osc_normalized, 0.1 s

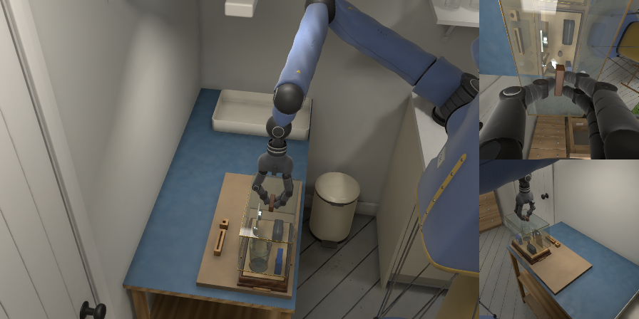R 644 13 310, -1 20 -98, -100 -2 0, 10, tips 0 -17 176, 15 16 178, -15 16 178. Base. Camera 577 1145 1463, 12 -75 -66, -99 -17 2

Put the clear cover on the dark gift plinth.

[-0.002, -0.001, -0.034, 0.000, 0.000, 0.000, 1.00, 0.000, 0.000, 0.000, 0.000, 0.000, 0.000, 0.000, 0.000, 0.000, 0.000, 0.000, 0.000]
